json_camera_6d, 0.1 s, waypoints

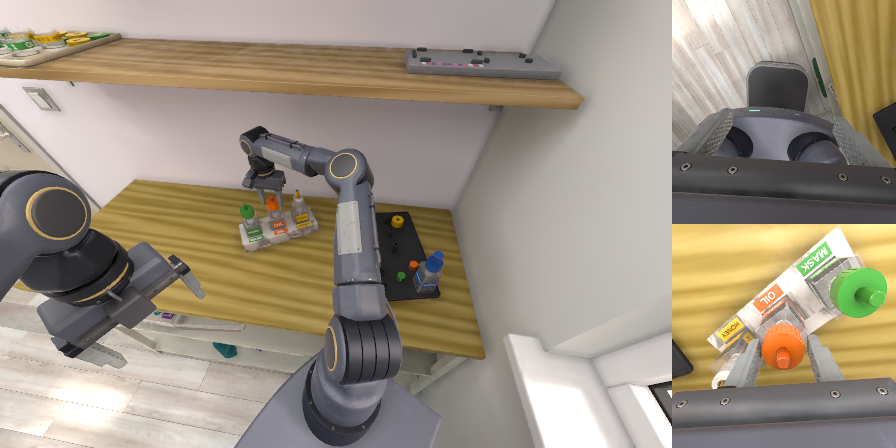R -220 -77 846, 0 68 73, -98 -14 13, 49. L -257 143 359, 0 68 74, 59 -59 55, 110. Base. Head -54 47. Camera 730, 0 -68 -74
{"right": {"position": [-0.220, -0.077, 0.846], "rotation": [-0.193, 0.721, -0.665, -0.981, -0.139, 0.134], "gripper": 0.049}, "left": {"position": [-0.257, 0.143, 0.359], "rotation": [-0.808, -0.433, 0.399, 0.589, -0.594, 0.548], "gripper": 0.110}, "base": [0.000, 0.000, 0.000], "head": [-0.941, 0.827]}

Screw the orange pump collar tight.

{"right": {"position": [-0.220, -0.077, 0.846], "rotation": [-0.198, 0.721, -0.664, -0.980, -0.143, 0.137], "gripper": 0.038}, "left": {"position": [-0.257, 0.144, 0.359], "rotation": [-0.808, -0.434, 0.398, 0.589, -0.595, 0.547], "gripper": 0.110}, "base": [0.000, 0.000, 0.000], "head": [-0.939, 0.827]}
